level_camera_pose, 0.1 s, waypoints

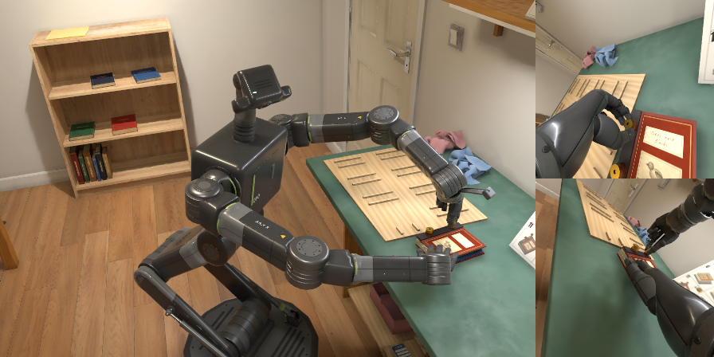R 392 962 1016, 10 97 21, 38 -23 89, 30, tips 55 104 74, 26 143 96, 5 154 102, -18 145 97, -40 123 85. L 499 897 1196, 0 100 0, -46 0 -89, 12, tips 16 -30 124, 24 -59 125, 6 -56 125, -10 -41 65, -22 -39 58. Base. Camera 955, -3 51 86, 100 6 0
R598740504510597521538477589030t500500500i500500500m500500500r500500500l500500500 L625724549500600500454500411012t500500500i500500500m500500500r500500500l500500500 B500500500

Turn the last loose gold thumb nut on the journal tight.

R597743504507599515539483591014m500478518 L625724549500600500442500419000t501479493i498512495m500510495r500500496l501499497
